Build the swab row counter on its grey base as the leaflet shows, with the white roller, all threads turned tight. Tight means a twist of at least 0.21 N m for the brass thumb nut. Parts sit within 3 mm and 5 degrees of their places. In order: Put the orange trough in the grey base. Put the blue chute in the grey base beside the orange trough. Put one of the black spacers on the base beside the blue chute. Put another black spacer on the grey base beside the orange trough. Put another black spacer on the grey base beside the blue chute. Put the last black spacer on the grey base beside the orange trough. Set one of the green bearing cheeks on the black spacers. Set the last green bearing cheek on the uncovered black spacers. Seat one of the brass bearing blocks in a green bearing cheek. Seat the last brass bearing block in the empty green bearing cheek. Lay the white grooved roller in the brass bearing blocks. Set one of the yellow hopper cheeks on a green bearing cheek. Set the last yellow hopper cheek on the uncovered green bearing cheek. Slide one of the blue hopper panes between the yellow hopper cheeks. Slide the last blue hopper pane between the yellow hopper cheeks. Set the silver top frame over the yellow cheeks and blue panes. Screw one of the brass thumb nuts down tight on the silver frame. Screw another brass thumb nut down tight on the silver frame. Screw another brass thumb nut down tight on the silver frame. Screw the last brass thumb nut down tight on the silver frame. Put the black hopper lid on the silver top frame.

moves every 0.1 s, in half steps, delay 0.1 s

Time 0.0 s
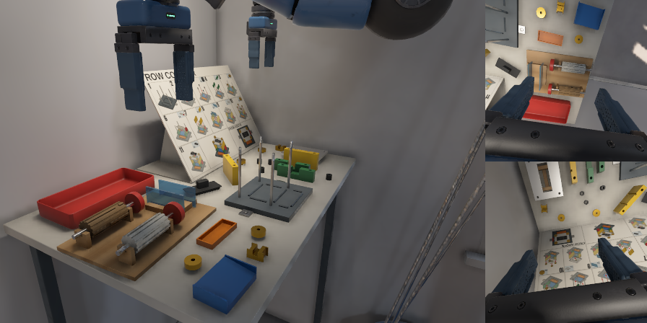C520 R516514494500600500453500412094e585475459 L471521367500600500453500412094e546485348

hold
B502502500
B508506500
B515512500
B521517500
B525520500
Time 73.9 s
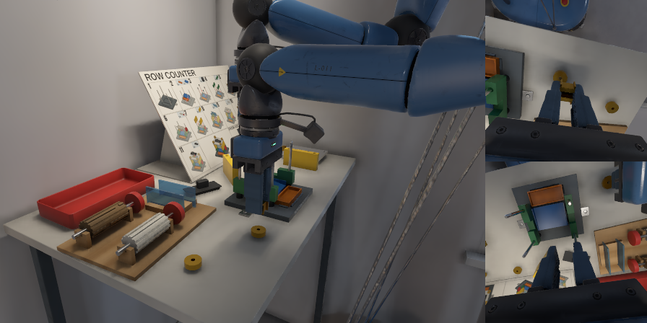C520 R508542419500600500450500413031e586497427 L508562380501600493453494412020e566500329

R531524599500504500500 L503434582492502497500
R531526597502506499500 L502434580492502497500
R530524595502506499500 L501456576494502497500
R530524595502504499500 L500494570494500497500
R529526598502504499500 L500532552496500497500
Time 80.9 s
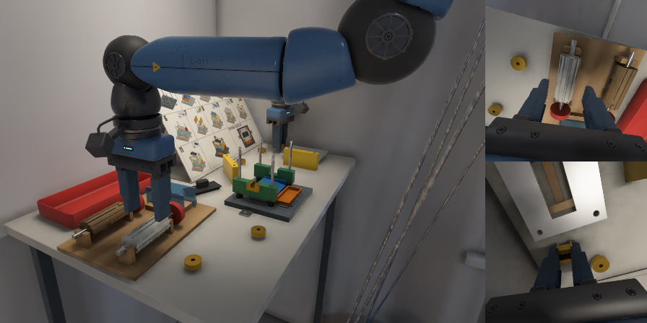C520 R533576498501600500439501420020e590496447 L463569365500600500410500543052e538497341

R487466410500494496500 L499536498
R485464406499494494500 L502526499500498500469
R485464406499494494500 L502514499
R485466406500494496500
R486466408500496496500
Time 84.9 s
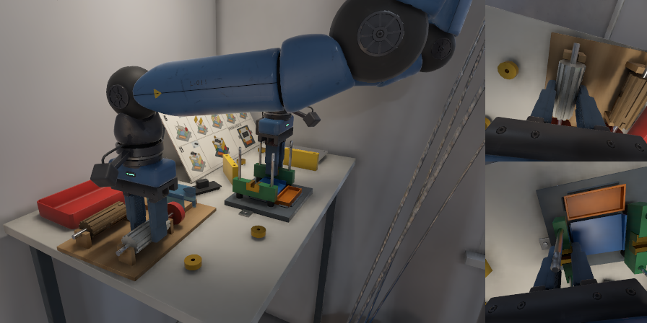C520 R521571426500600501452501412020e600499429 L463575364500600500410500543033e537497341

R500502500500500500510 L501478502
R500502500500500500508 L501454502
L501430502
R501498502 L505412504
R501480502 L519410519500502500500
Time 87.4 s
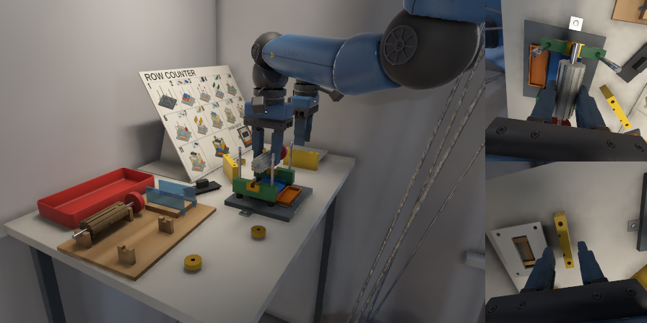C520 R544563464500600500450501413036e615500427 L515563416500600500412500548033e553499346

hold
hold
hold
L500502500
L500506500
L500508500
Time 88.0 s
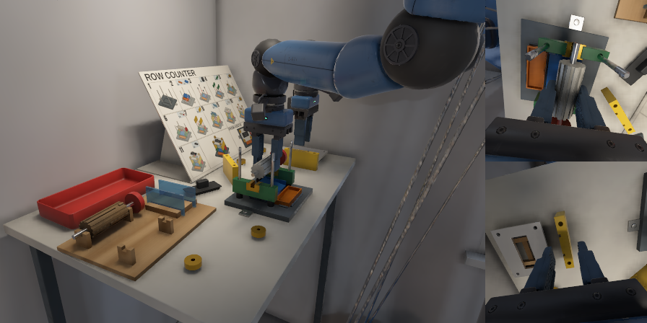C520 R544563464500600500450501413036e615500427 L515565416500600500412500548033e553499346

L500510500
L500510500
L500510500
L500508500
L500508500
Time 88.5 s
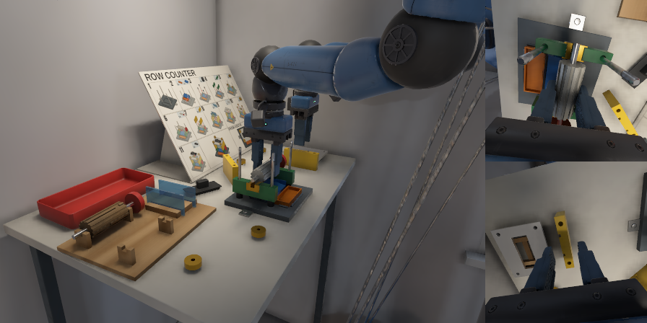C520 R544563464500600500450500413036e615500427 L515568416500600500412500548033e553499346

L500510500
L500510500
L500508500
L500506500
L500504500
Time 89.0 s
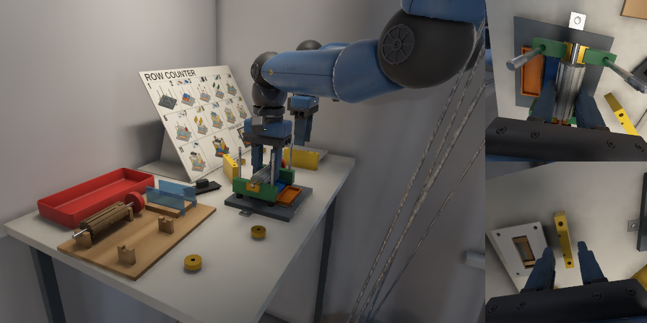C520 R544563464500600500450500413036e615500427 L515571416500600500412500548033e553499347

hold
hold
R501516502 L500502500500500500510
R499532503 L500500500500500500508
R499540503
R501542502 L500498500
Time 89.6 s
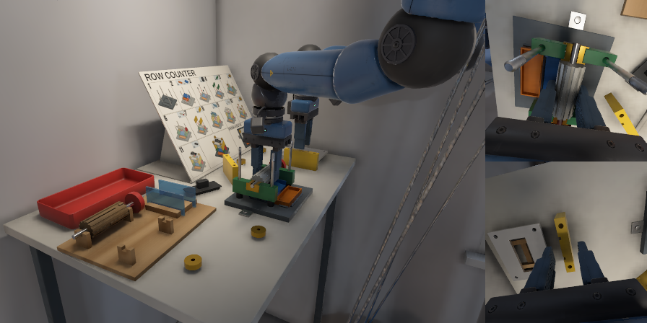C520 R544570465500600500450500413036e614500427 L515571416500600500412500548043e553499347

R500534500 L502480499
R500522500498500501471 L501456497
R502510499 L499428498500498500500
R502504499 L494410497498494501500
L472414485498476501500
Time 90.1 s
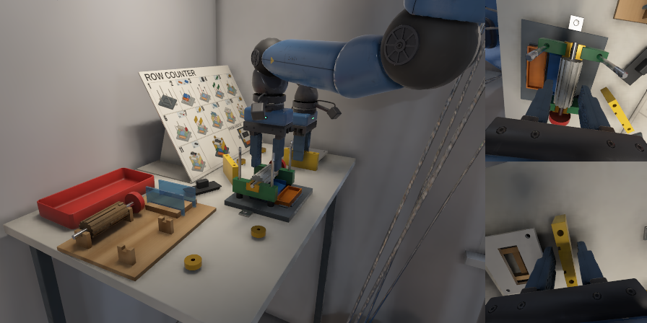C520 R544575465500600499450500413021e613500428 L515558416500600500412500547041e553499346

L449428472500458500500
L431458464500444500500
L421484458499434498500
L418496455500430500500
L417500453500430500500
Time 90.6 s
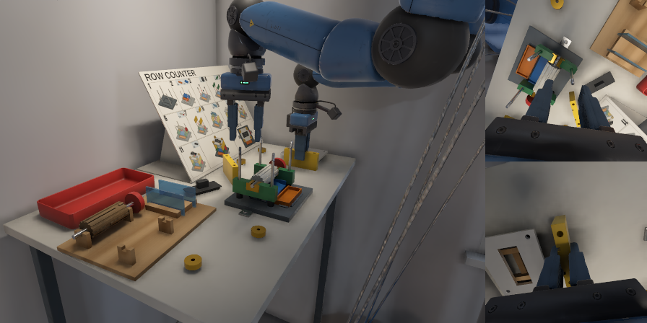C520 R544575465500600500450500413015e613500428 L498546407500600500400500500041e549499346

L419500452498432501500
L419498454498432501500
L419500454500432500500
L419502454501432502500
L419508457499432503500
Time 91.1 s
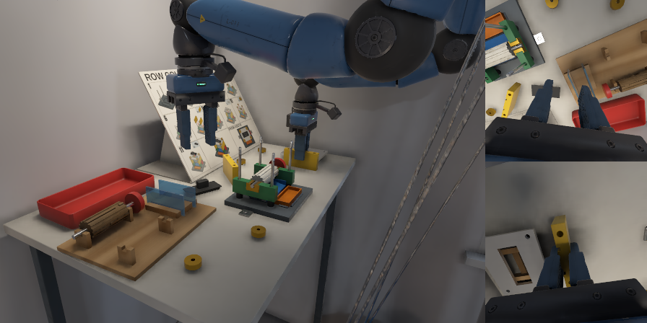C520 R544575465500600500450500413015e613500428 L473546393500600501426501433041e539497348

L424520459498436501500
L445544468498452501500
L466562479500472500500
L484558490501488502500
L497546499
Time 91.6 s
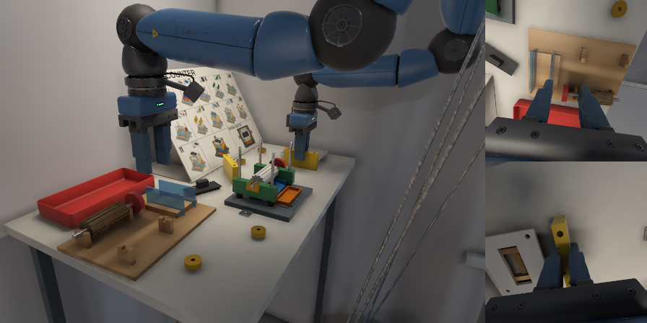C520 R544575465500600500450500413015e613500428 L460558385501600500457500410041e531494349

L503524501
hold
L500500500500500500500
hold
hold
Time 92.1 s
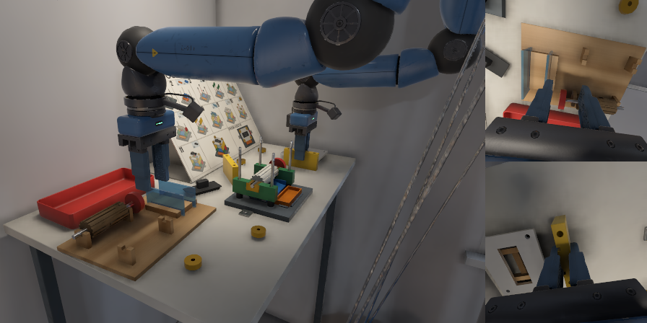C520 R544575465500600500450500413015e613500428 L460561385500600500457500410041e531494349

R500478500
R500452500
R500426500
R498406496
R493400486
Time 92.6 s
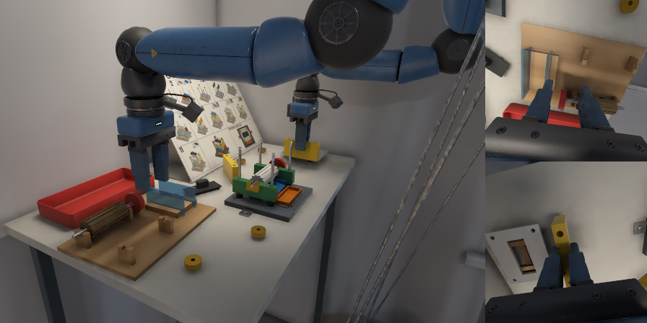C520 R544563465500600500450500413015e615500427 L460561385500600500457500410041e531494349

R485408472
R469430449
R454454425
R447472412500498500500
R447482408
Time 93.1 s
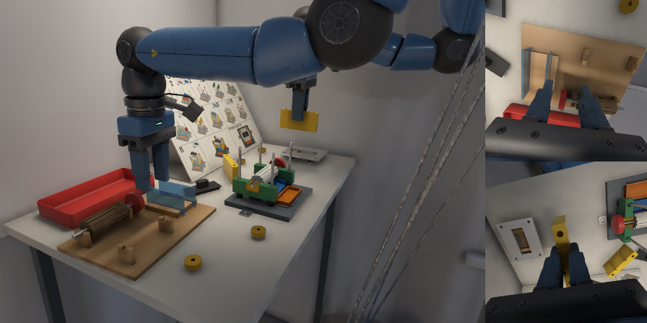C520 R535543449500600501451501413015e611500429 L460561385500600500457500410041e531494349

R447486408
R446486406
R446486406
R445484409
R445484409
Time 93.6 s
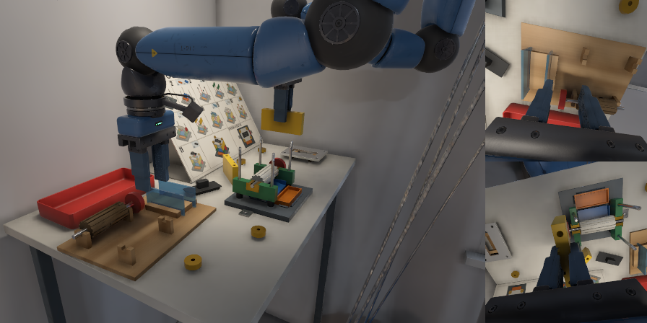C520 R522539426500600501451501413015e598499428 L460561385500600500457500410041e531494349

R447486408497498499500
R452492417
R460498433
R476512458
R491524482
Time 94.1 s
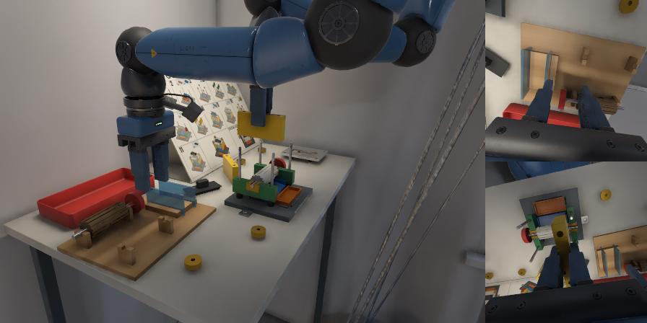C520 R509538405501600500452500412015e585496423 L460561385500600500457500410041e531494349

R498518496
hold
hold
hold
R502508499
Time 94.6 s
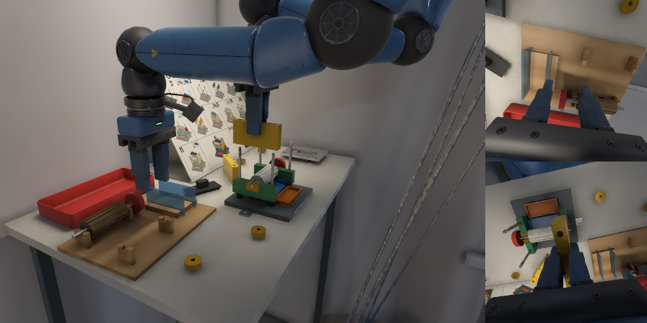C520 R509541404500600500452500412015e585496423 L460561385500600500457500410041e531494349

R503516501
R501520502501500502500
R501526502
R502544499
R502560499
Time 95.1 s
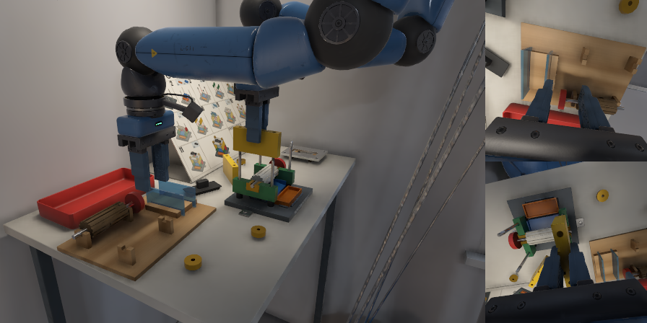C520 R509549404500600500452500412015e586496423 L460561385500600500457500410041e531494349

R500558500
R500548500
R500534500
R499520498
hold
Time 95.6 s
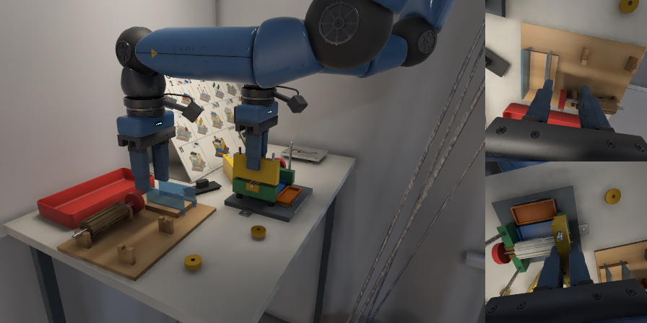C520 R509561404500600500452500412015e586496423 L460561385500600500457500410041e531494349

hold
R500500500500500500510
R500500500500500500508
hold
hold
hold
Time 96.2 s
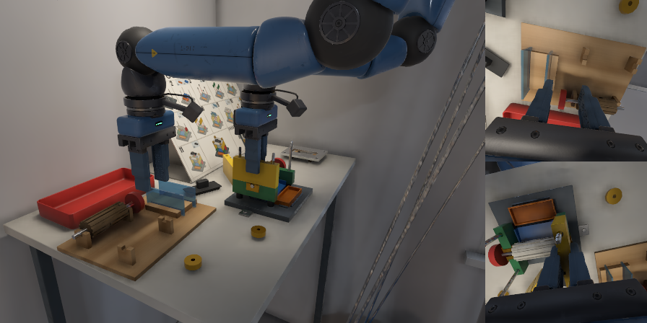C520 R509561404500600500452500412025e586496423 L460561385500600500457500410041e531494349

hold
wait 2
R502496499
R502478499
R499456503500494500513 L502500504500500500481
R494442514500474500500 L508500519
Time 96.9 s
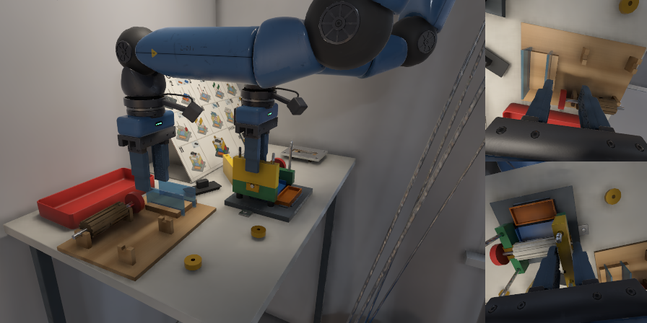C520 R509558404500600500452500412023e586496423 L460561385500600500457500410041e531494349

R490440528502454499500 L515502537
R487458536502440499500 L523504558
R486482539499432498500 L528504571
R485498540499430498500 L525504561
R485504540500432500500 L517502541500500500500
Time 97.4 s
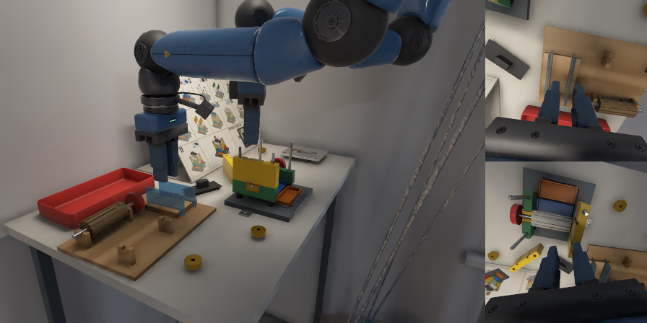C520 R505547413500600500509500400023e584496425 L466563400500600500457500410022e531493355

R485506540501432502500 L508500520
R486508539503430501500
R486508539502430499500
R486508539500430500500
R485508540500430500500
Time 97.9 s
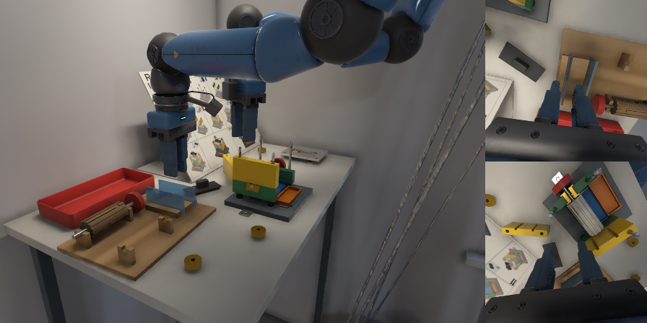C520 R501549423500600500564500423036e581495428 L467563403500600500457500410022e531493356

R485508540501430502500
R485508540501430502500
R487508541500430500500
R485508540500430500500
R486514539503432501500
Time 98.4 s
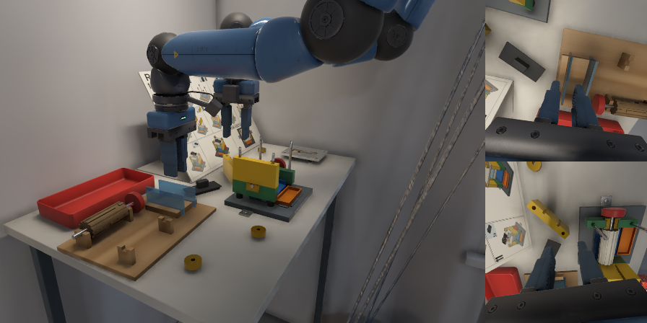C520 R497552435500600499598500480036e576493431 L467563403500600500457500410022e531493356

R488528538503434501500
R486542534500440500500
R491546521500462500500
R497540508500486500500
R501522502
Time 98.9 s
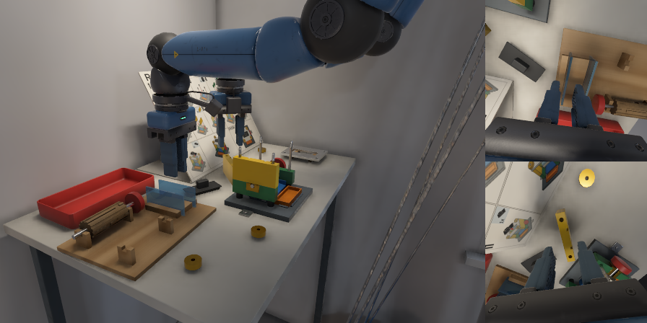C520 R494563443501600500596499529036e572491434 L467563403500600500457500410022e531493356

R502506499501500502500
hold
hold
R500514500 L500514500
R500532500 L500528500
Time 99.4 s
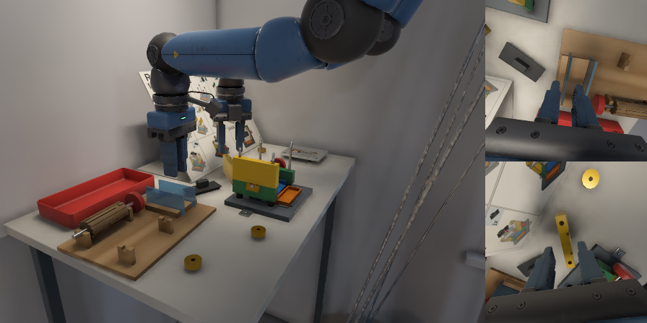C520 R494565443500600500596500529036e572491434 L467564403500600500457500410022e530492356

R500540500 L500536500500498500500
R500542500 L500538500
R500534500 L500532500
R500522500 L500522500
R500510500 L500510500
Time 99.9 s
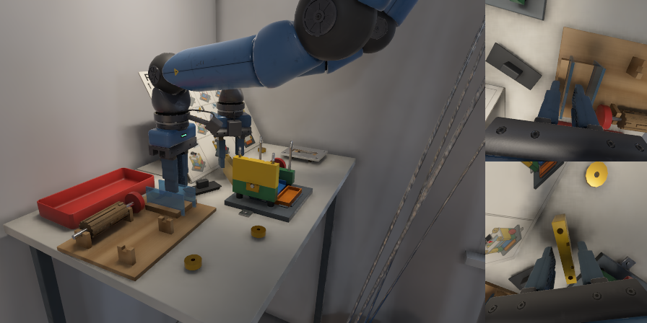C520 R494575443500600500596500529036e569490434 L467573403500600500457500410022e529491357

hold
hold
R502500499500500500471 L502498499500500500478
hold
L500500500
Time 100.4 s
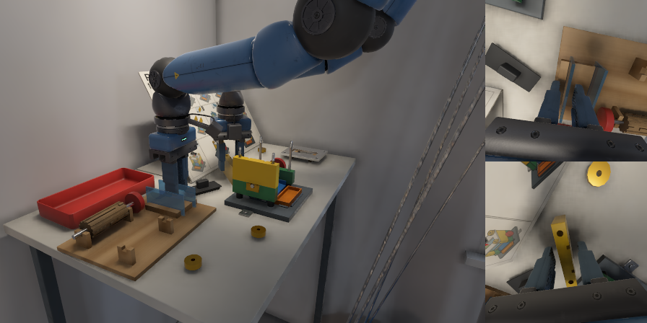C520 R494575443500600500596500529036e569490434 L467573403500600500457500410012e529491357

hold
hold
hold
hold
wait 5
R500478500
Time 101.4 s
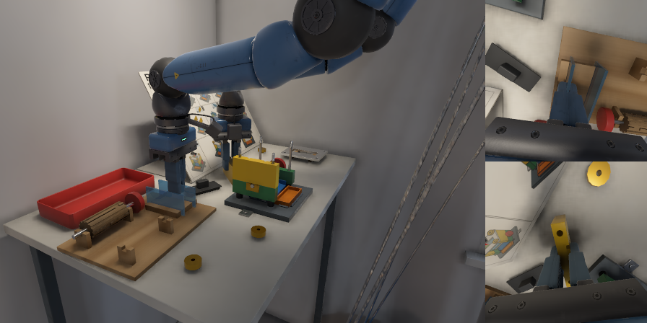C520 R494575443500600500596500529015e569490434 L467573403500600500457500410003e529491357

R500452500
R500426500
R502408499500504500500
R509406495500522500500
R515414490499540498500
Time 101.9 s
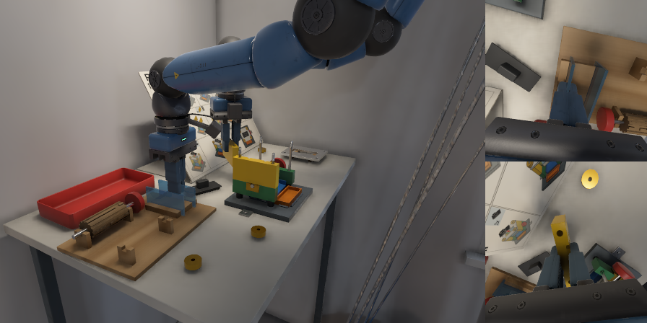C520 R495557443499600500597501525015e575493433 L467573403500600500457500410003e529491357

R524436485499556498500
R526458484499566498500
R527474483499570498500
R526480482500570500500
R526484482500570500500
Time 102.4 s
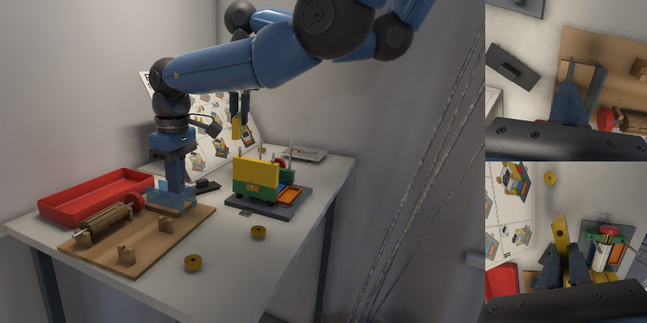C520 R502543438500600500592501462015e581495431 L467573403500600500457500410003e529491357

R527488483500570500500
R527490483500568500500
R527490483499568498500
R527490483499570498500
R527488483500570500500
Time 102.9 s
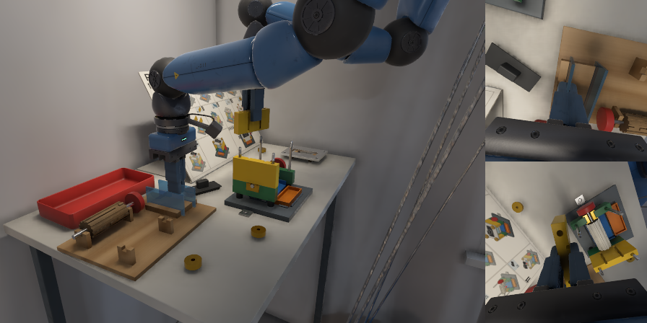C520 R509540434500600500554500416015e588497430 L467573403500600500457500410003e529491357

R527490483500570500500
R526490482498570501500
R526490482498568501500
R527490483500568500500
R526496484499566498500
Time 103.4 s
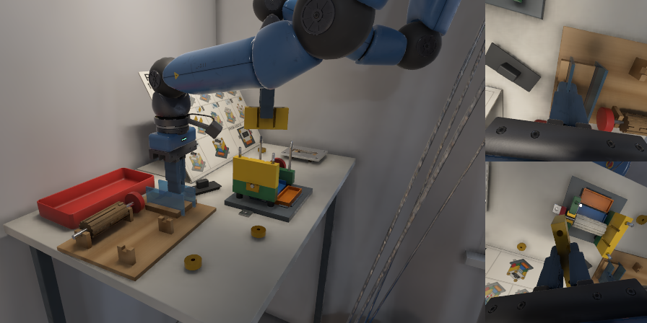C520 R517537429500600500483500401015e595499429 L467573403500600500457500410003e529491357

R524502485500560500500
R517514489500542500500
R509524495500522500500
R504516498
hold
